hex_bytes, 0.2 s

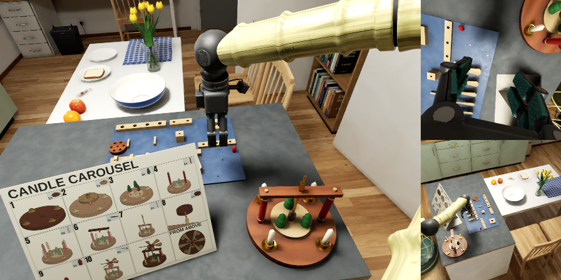R 1 481 543, 1 100 -1, 3 -1 -100, 73. Base. Camera 698, -2 69 73, 100 4 0

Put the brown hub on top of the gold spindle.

6186BA8B280380D7E8581800800800
